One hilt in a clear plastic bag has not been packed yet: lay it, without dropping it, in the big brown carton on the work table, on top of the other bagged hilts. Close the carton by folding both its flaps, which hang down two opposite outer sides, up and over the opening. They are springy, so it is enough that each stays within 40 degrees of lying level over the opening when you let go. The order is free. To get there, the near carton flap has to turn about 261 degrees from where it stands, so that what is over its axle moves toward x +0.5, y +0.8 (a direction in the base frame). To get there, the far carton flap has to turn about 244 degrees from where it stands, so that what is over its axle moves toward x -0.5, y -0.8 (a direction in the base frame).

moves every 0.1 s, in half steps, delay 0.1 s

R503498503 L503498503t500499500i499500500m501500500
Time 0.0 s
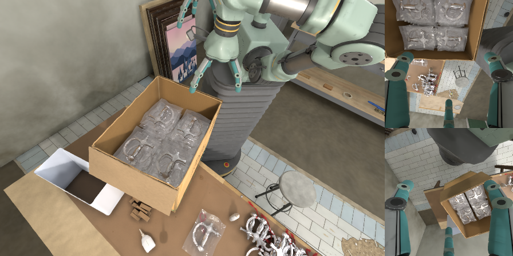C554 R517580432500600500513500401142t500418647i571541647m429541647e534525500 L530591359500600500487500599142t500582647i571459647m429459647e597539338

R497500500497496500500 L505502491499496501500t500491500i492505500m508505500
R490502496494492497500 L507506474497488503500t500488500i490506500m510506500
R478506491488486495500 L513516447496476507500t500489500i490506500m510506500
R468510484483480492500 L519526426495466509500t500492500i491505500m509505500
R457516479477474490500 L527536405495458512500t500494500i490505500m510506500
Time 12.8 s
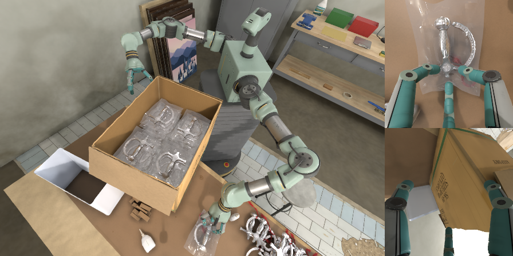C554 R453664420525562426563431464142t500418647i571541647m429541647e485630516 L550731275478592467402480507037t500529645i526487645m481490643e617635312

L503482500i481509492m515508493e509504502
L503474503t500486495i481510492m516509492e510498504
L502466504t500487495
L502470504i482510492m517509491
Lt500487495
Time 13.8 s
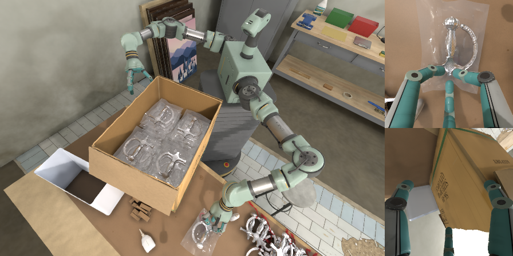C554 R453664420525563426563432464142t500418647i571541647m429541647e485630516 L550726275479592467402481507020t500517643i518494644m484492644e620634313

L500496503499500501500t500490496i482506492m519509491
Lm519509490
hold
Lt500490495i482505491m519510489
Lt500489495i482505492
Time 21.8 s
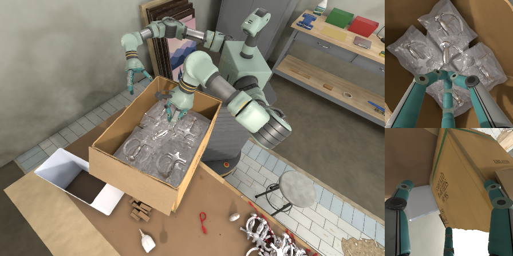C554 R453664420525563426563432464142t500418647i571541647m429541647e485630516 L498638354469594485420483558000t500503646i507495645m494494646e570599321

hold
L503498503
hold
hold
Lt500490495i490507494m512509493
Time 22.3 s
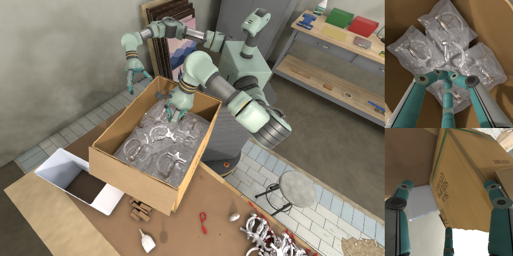C554 R453664420525563426563432464142t500418647i571541647m429541647e485630516 L498638354469594485420483558000t500503646i507495645m494494646e570599321

Lt500498498i498502499m503503498
Lt500499499i499501500m502503499
Li499501499m502502498
hold
hold
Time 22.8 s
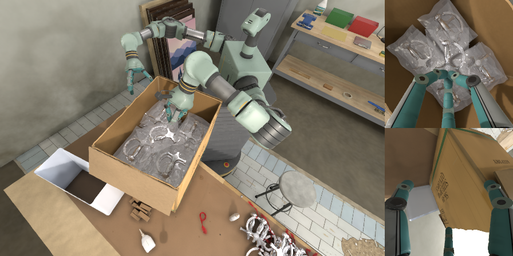C554 R453664420525563426563432464142t500418647i571541647m429541647e485630516 L498638354469594485420483558000t500505646i509495646m493494646e570599321

hold
hold
hold
hold
hold
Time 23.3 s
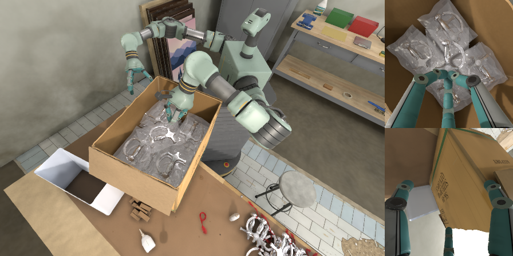C554 R453664420525563426563432464142t500418647i571541647m429541647e485630516 L498638354469594485420483558000t500505646i509495646m493494646e571599321

hold
hold
L503498503499500501500t500498498
L504502504t500507500i504498500m496498500
L504506504499498504500t500519501i517490502m481490502
L506510505499498504500t500534501i527484501m471484501
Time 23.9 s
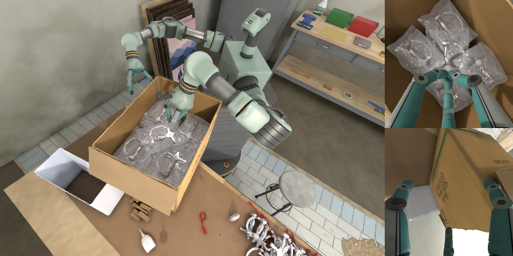C554 R453664420525563426563432464142t500418647i571541647m429541647e485630516 L498639354468594485420482558004t500508646i510494645m491494646e571599321

L506512505497498506500t500533500i525486501m473485501
L507512507497500506500
L507512507497500506500
L506512505496498504500
L506512505496498504500m500500499
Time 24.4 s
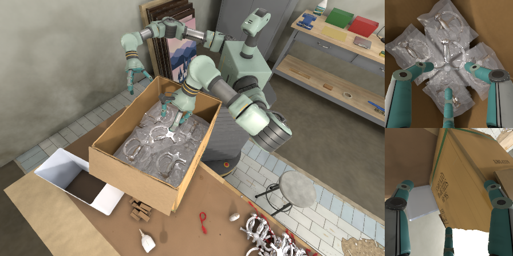C554 R453664420525563426563432464142t500418647i571541647m429541647e485630516 L499642355464592483420480557071t500544646i537479647m462477647e572601319

L506514505497498506500t500499500m501501499
L506512505497498506500
L507512504497498506500m500501500
L509512505
L507514507499498504500
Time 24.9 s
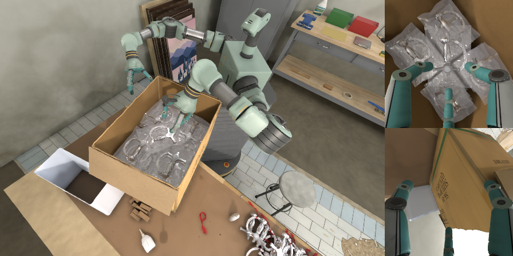C554 R453664420525563426563432464142t500418647i571541647m429541647e485630516 L500645355461590480420478556070t500543646i537479647m463478646e572603318

L506514505497498506500
L506512505
L506512505496500504500
L506512505497498506500
L507514507497498506500
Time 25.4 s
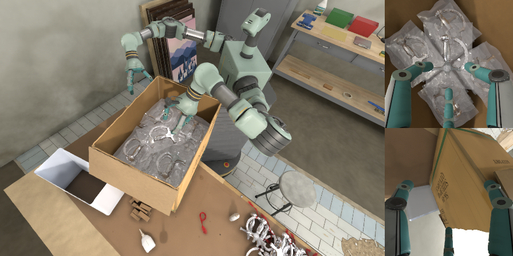C554 R453664420525563426563432464142t500418647i571541647m429541647e485630516 L501649356458588478421476556070t500543646i537479647m463479647e572604318

L509514505497498506500
L507518504
L504524504497500503500
L504534504e487520494
L503538503e485526492
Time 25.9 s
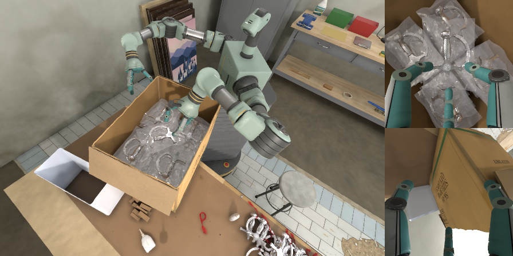C554 R453664420525563426563432464142t500418647i571541647m429541647e485630516 L502654356455586476421475556070t500543646i537479647m463479647e573606317

L503536503e487522493
L501528501
L503516503
hold
hold
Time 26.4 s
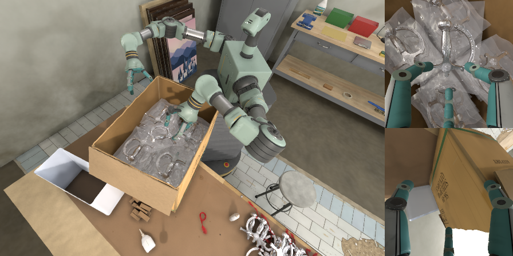C554 R453664420525563426563432464142t500418647i571541647m429541647e485630516 L502661356455586476421475556070t500543646i537479647m463479647e571610315

hold
hold
hold
hold
hold
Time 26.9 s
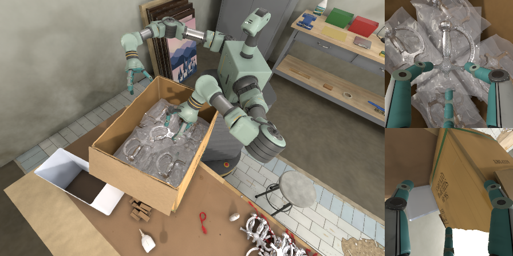C554 R453664420525563426563431464142t500418647i571541647m429541647e485630516 L502661356455586476421475556070t500543646i537479647m463479647e571610315

hold
Lt500495500i495502500m504502500
L501500501
Lt500495500m504502500
Lt500495500i495503500m504502500
L502500504t500495500m504502500
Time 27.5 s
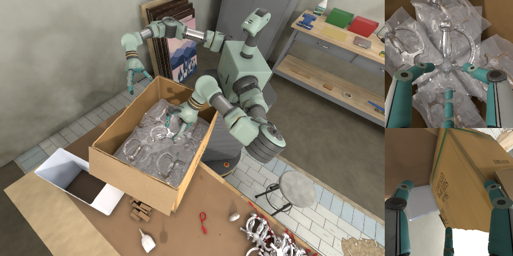C554 R453664420525563426563432464142t500418647i571541647m429541647e485630516 L502661356455586476421475556063t500539647i534480647m466480647e571610315

Lt500495500i495503500m504502500
L501500501t500495500i495504499m504503500
L501500501t500494500i495504499m505503500
L501502501i494504499
Lt500496499m505503499
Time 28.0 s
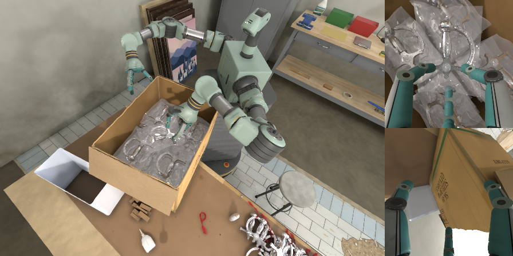C554 R453664420525563426563432464142t500418647i571541647m429541647e485630516 L501662356455586476421474556056t500535647i532481647m470483647e571611315

L501502501t500499499m505503499
Li499502499m506503499
L501502501
L501502501t500499500
L501502501i499501500m505503500
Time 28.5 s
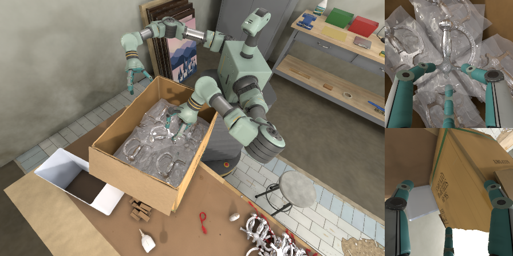C554 R453664420525563426563432464142t500418647i571541647m429541647e485630516 L501662356455586476421474556055t500536647i533481647m472484647e571611315

L501502501
L501502501m505503499
Lm506504499
L503500503i498501499m507504499
hold
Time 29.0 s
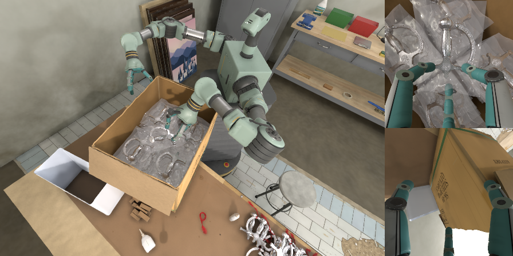C554 R453664420525563426563431464142t500418647i571541647m429541647e485630516 L501663356455586476421475556054t500537647i534481648m474485647e570611315

Lt500494498i493503498m506504497
L500498503t500488497i485508496m513507494
Lt500482494i478512492m520511490
Lt500483495i478512492m519511491
Lt500484495i480511492m517509492
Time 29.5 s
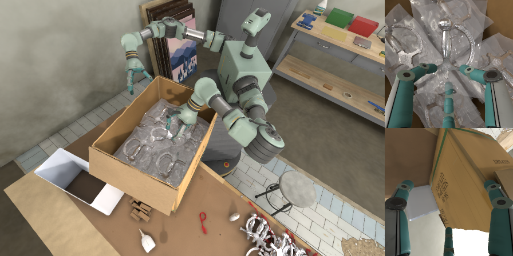C554 R453664420525563426563432464142t500418647i571541647m429541647e485630516 L501664356455586476421475556039t500530645i528484646m482490644e570611315

Lt500487496i483509494m514508493
Lt500488496i484509494m514508493
Lt500488496i483509494
Lm514508493
L501496501t500489496
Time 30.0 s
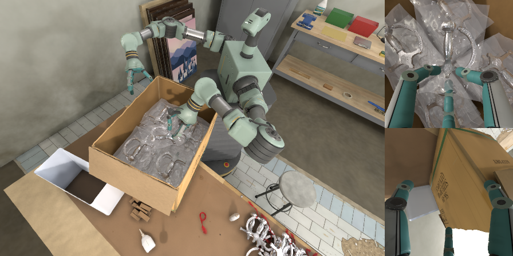C554 R453664420525563426563432464142t500418647i571541647m429541647e485630516 L501664356455586476421475556028t500524644i523487645m487492643e570611315

L501492501i484509493m514508493
L503488503
L503484503t500489496i484509493
L503480503
L501476501t500488496
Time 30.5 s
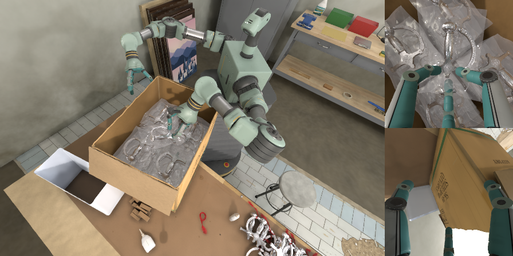C554 R453664420525563426563432464142t500418647i571541647m429541647e485630516 L501662356455586476421475556026t500524645i523488645m488492643e571611315

L500472503i483509492m513509493
L502468504i482509492
L502466504t500488495m513509493
L503462503i482508492m513509493
L501462501t500488495i482508492
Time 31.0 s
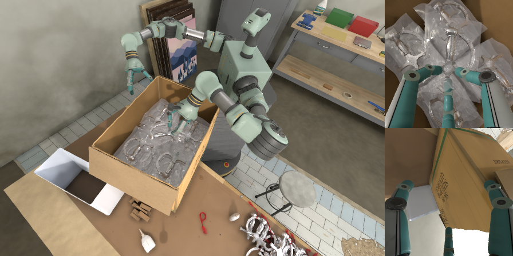C554 R453664420525563426563431464142t500418647i571541647m429541647e485630516 L501656356455586476421475556023t500522645i522490645m490493643e572608316

L503472503t500488495
L503484503m513509493
Lt500488495
Lt500488495m513510492
Lt500488495i482508491
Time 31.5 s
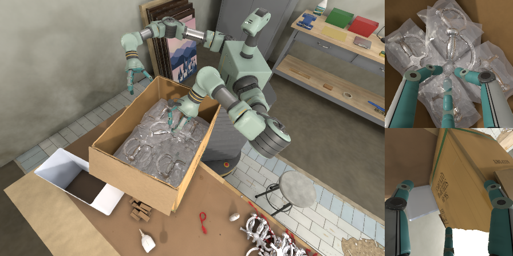C554 R453664420525563426563432464142t500418647i571541647m429541647e485630516 L501652356456586476421475556022t500521645i522490646m491492644e572606317

hold
hold
Li481507491
hold
hold
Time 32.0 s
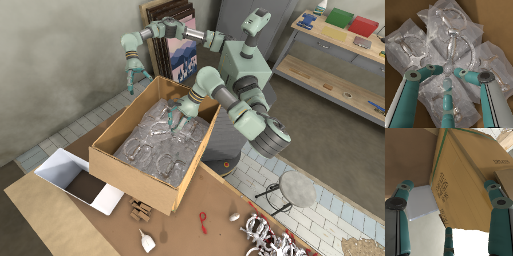C554 R453664420525563426563432464142t500418647i571541647m429541647e485630516 L501652356456586476421475556021t500520645i522491646m492492643e572606317

Lt500488495m512510492
hold
hold
Lm513510492
Li481507491
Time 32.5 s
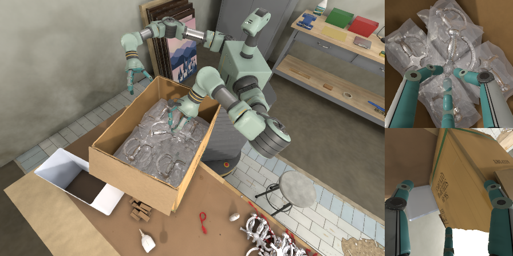C554 R453664420525563426563432464142t500418647i571541647m429541647e485630516 L501652356456586476421475556020t500519645i521491646m492492643e572606317

hold
hold
hold
hold
hold
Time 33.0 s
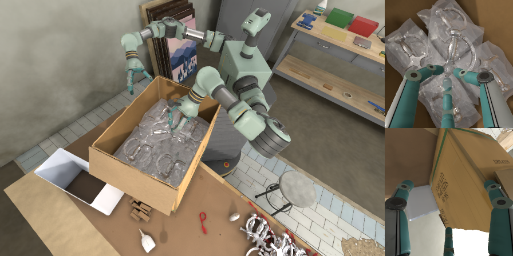C554 R453664420525563426563432464142t500418647i571541647m429541647e485630516 L501652356456586476421475556019t500519645i521492646m493492643e572606317

L501494501
L496490499503500497500t500490496i482506492m511510493
L491488498505500491500i483506492
L487492496508500488500t500491497i483505493m510510494
L488500495506500487500
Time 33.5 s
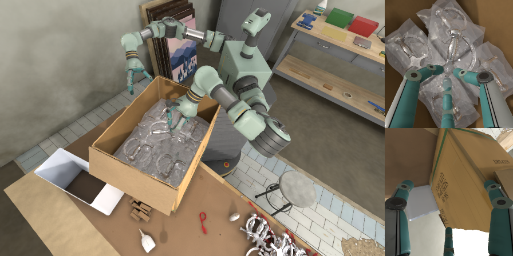C554 R453664420525563426563432464142t500418647i571541647m429541647e485630516 L500651356458588478420476555019t500519645i522492646m492492644e572605317

L493512496505500488500e480510501
L497520497504500490500
L500526500504500493500
L499526501503500494500
L499524501504500496500
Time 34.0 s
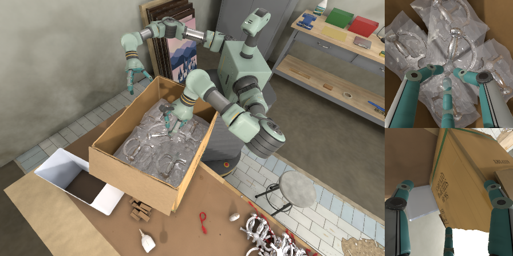C554 R453664420525563426563432464142t500418647i571541647m429541647e485630516 L499656355466592481418481554019t500519645i522492646m492492644e569607317

L499518501
L500510500503498497500
Lt500492496
Li484504493m512509492
hold
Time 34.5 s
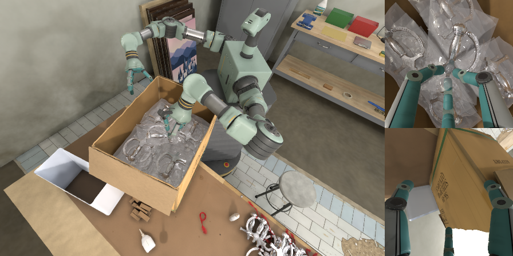C554 R453664420525563426563432464142t500418647i571541647m429541647e485630516 L498659354468593483417482553017t500517645i520493646m491493645e568608317

Lt500492497
hold
hold
hold
hold
Lm512510493
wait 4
L503498503t500493497i486504494m510508493
Lt500507501i498496499m495500500
Lt500529503i518485502m472486503
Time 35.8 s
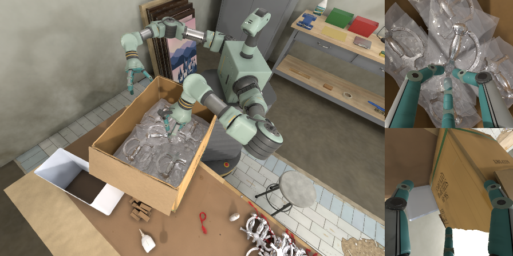C554 R453664420525563426563432464142t500418647i571541647m429541647e485630516 L498659354468593483417482553017t500517645i520493646m491493645e568608317

Lt500540502i529479501m461479502
Lt500538500i530480499m462477499
L500496503t500522498i520487498m476485497
Lt500507499i508495499m491494498
Lt500499500i501499500
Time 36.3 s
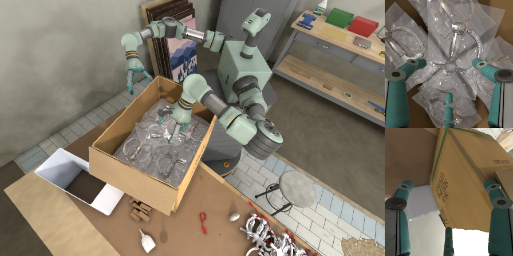C554 R453664420525563426563432464142t500418647i571541647m429541647e485630516 L498659354469593483417482553102t500560646i551470646m449471646e568608317

L503496503i499501500
Li499501500
Lm501501500
L503494503
hold
L501492501
L503492503
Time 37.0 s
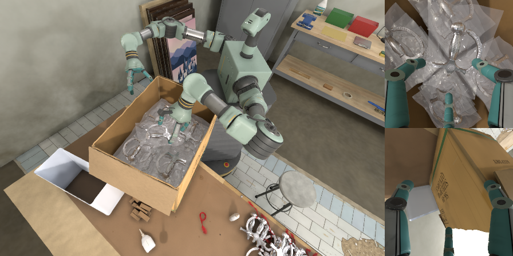C554 R453664420525563426563432464142t500418647i571541647m429541647e485630516 L498659355469593483417482553101t500558647i551471646m449471646e568608317

L504490504
L506486505
L510478507
L515470508
L519460512
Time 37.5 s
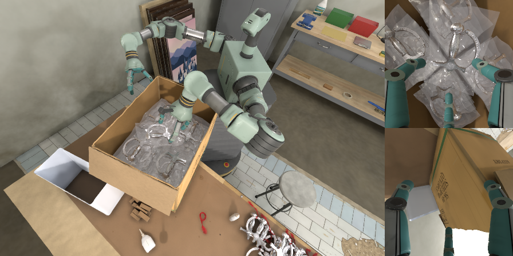C554 R453664420525563426563431464142t500418647i571541647m429541647e485630516 L499656355468593483417482553100t500558647i551471646m449471646e569607317

L519452512
L517440511
L513438509e502474513
L509456505
L504480504
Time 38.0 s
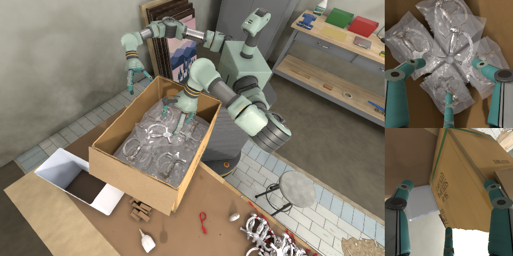C554 R453664420525563426563432464142t500418647i571541647m429541647e485630516 L502645357468593483417482553100t500558647i551471646m449471646e571602319

hold
hold
hold
hold
L504478493t500502500i501499500m499499500
L506458481499502501500t500510500i509495500m491495500
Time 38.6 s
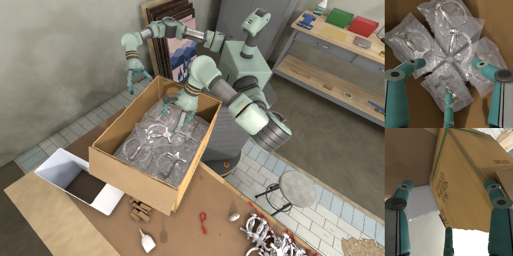C554 R453664420525563426563431464142t500418647i571541647m429541647e485630516 L503644357469593483417482553101t500558647i551471646m449471646e571601319

L510432463499504507500t500516500i516491500m484491500
L515418448499504513500t500521500i518490500m482490500
L521408430500506521500t500516500i513492500m487492500
L526406415497508530500t500508500e565536476
L531416398497510538500t500502500i502499500e569566466
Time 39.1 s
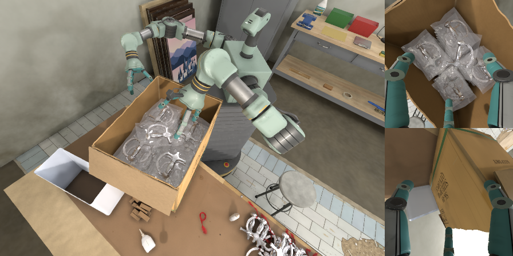C554 R453664420525562426563431464142t500418647i571541647m429541647e485630516 L505628346459590484421474556142t500582647i570459647m430460646e580600318

L536428389498510544500e565590462
L539446381496512545500
L540462376496512545500
L541480372498512547500
L540496371498512547500
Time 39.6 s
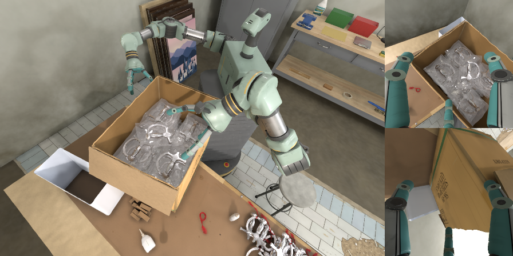C554 R453664420525563426563432464142t500418647i571541647m429541647e485630516 L512614319430571488440451563142t500582647i571459647m429459647e596622310

L538514369498512547500
L534528371498512547500e497648503
L528544374498512547500e494642513
L523556380496512545500e487630520
L509572392496510545500e476624527
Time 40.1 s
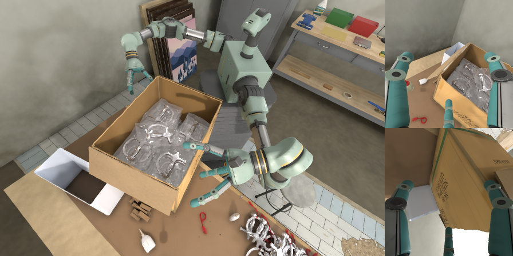C554 R453664420525563426563432464142t500418647i571541647m429541647e485630516 L519619290408540496468434568142t500582647i571459647m429459647e597656308

L495582408496510545500
L476588432498510541500
L464586453499508534500
L462570476498506523500
L466552493499502513500
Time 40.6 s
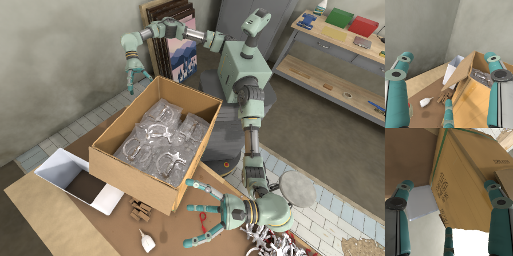C554 R453664420525563426563432464142t500418647i571541647m429541647e485630516 L515637272401510504496430571142t500582647i571459647m429459647e590680315

L480526501499500507500
L493508505500500503500
hold
hold
hold
R511498497 L493498507
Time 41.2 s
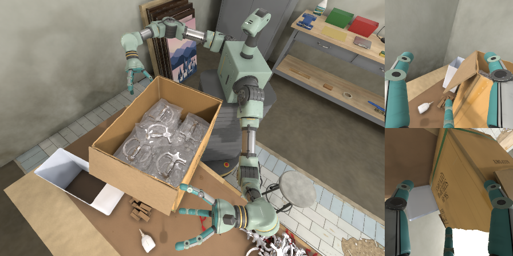C554 R453664420525563426563432464142t500418647i571541647m429541647e485630516 L511643271400505505500430571142t500582647i571459647m429459647e587686318

R521498489 L484498512
R532498483 L471498517501500501500
R537498483 L467498518e469508507
R542496490499500501500 L462496514
R542490498497500503500 L464490507
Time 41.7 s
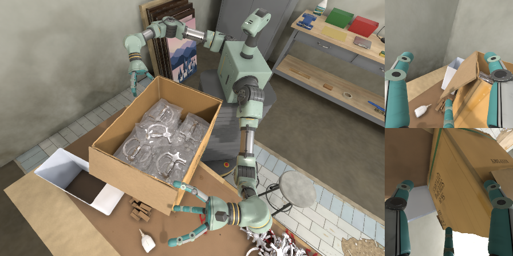C554 R459665416525563426563432464142t500418647i571541647m429541647e486630517 L506643274400505505500429571142t500582647i571459647m429459647e584687319

R543482512497498503500 L464484495499498499500
R542474525496498504500 L467478483
R540466539495498506500 L468470473500498497500
R539458546493498507500 L469460469501500496500
R538448551493498507500 L470446467500498494500
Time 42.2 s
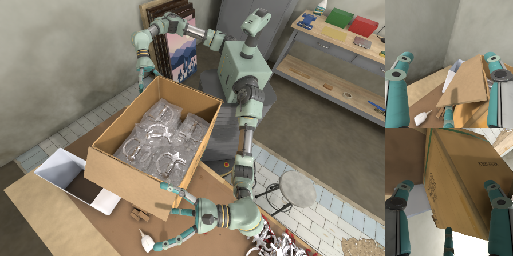C554 R467660420524561425566433466142t500418647i571541647m429541647e487627526 L497639270400506504498429571142t500582647i571459647m429459647e579683317

R536436549493496507500 L472434469498498493500
R533422544492496509500 L475420474498496493500e479406473
R529412537491496510500 L481410480500496492500e481402480
R521402527491496510500 L488404492501496493500e484404482
R515398516491496510500i501501499 L499400504501496493500e491408486
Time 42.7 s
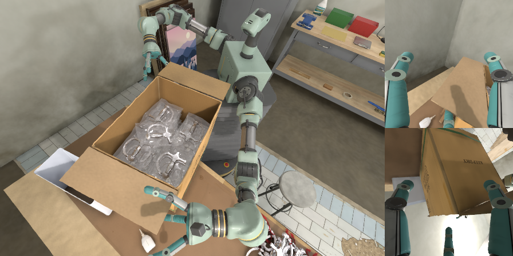C554 R474644430521558421571436472142t500418647i571540647m429541647e492621538 L491624264401513503493430571142t500582647i571459647m428458646e575663310

R506398500491498510500 L507404522500498492500m501501501e493424493
R499400486491498510500 L513408536500496492500
R492404471492498512500i501501500 L519418553500498492500
R485412457492496512500 L524428565500496492500
R479424443492496512500 L530446579500498492500m501502500
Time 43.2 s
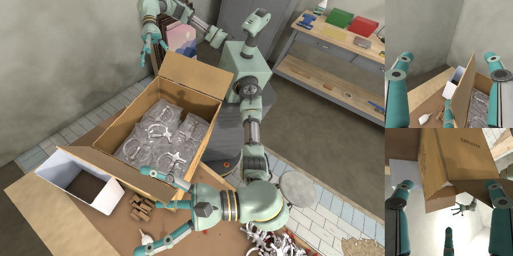C554 R473622427518554418577440478142t500418647i572541646m429541647e495612536 L492604270402520500486430570142t500582647i571459647m429458647e575646308

R474436430491496510500 L532464586500498492500
R471456422489498512500i499500500 L535484592500498492500
R468472416491498513500i498500501 L534502591500498492500e530520500
R468492414489498515500i497500501 L531522588502498491500m499500500e516534501
R469510415491498513500 L526536578502498491500m499499500
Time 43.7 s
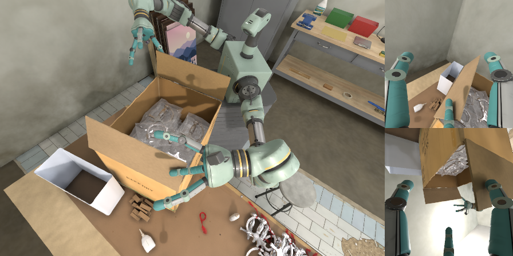C554 R467611410516550415583447484142t500418647i573542646m429541647e492606519 L499599289404526498480432570142t500582647i571459647m430460647e583645307

R475528423491498513500 L518546566501498493500
R483538436492498512500 L514546553501500493500
R489542452492498512500 L509544541500500494500
R496540466493498510500 L507540531500500494500
R499536477495500509500i499499500 L504536522500500494500
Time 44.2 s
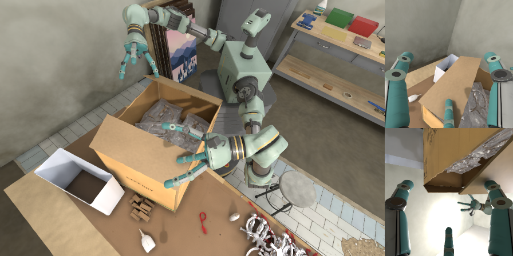C554 R462618394514546412588454489142t500418647i571542647m429541647e490612504 L502610301405531497475432569142t500582647i571459647m430459647e583656308

R502532486496500507500i500499500 L502530515
R504530490497500506500 L502526510500498497500
R505528494496500504500 L500524508500498497500
R506522497497500503500i501500500 L500520508
R504518498 L500514508500500497500
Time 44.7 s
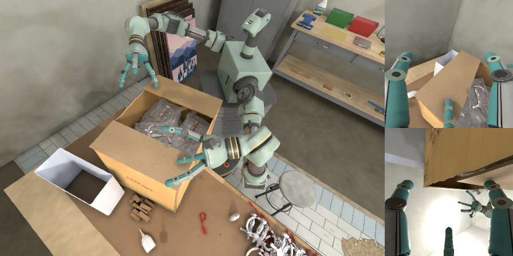C554 R462626390512544411590458491142t500418647i570541647m429541647e488617503 L502617304406534496472433569142t500582647i571459647m430459647e582662309

R503508500499500501500
L503502503
R503498503
hold
hold
